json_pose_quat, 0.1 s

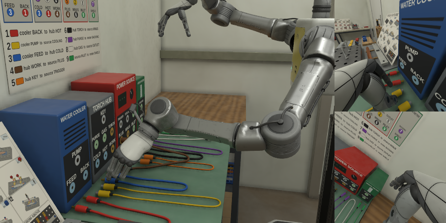R 635 -31 452, 0 0 -100, 100 0 0, 104, tips 9 -10 133, 25 112 135, 7 113 135, -11 113 131. L 690 588 73, 50 -8 -86, -11 -99 3, 12, tips 15 -30 133, 16 -70 135, 7 -47 81, -11 -43 71. Base. Camera 339 1410 507, 21 -94 -27, -97 -22 0
{"right": {"position": [0.635, -0.031, 0.452], "rotation": [0.000, -0.707, -0.707, 0.001], "gripper": 0.104, "thumb": [0.009, -0.010, 0.133], "index": [0.025, 0.112, 0.135], "middle": [0.007, 0.113, 0.135], "ring": [-0.011, 0.113, 0.131]}, "left": {"position": [0.690, 0.588, 0.073], "rotation": [0.028, 0.963, -0.050, 0.263], "gripper": 0.012, "thumb": [0.015, -0.030, 0.133], "index": [0.016, -0.070, 0.135], "middle": [0.007, -0.047, 0.081], "ring": [-0.011, -0.043, 0.071]}, "base": [0.000, 0.000, 0.000]}

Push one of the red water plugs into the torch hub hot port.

{"right": {"rotation": [0.000, -0.707, -0.707, 0.002]}, "left": {"position": [0.681, 0.639, 0.073], "rotation": [0.031, 0.957, -0.070, 0.281], "gripper": 0.011, "thumb": [0.015, -0.031, 0.134], "index": [0.016, -0.071, 0.135], "ring": [-0.011, -0.043, 0.072]}, "base": [0.000, 0.000, 0.001]}
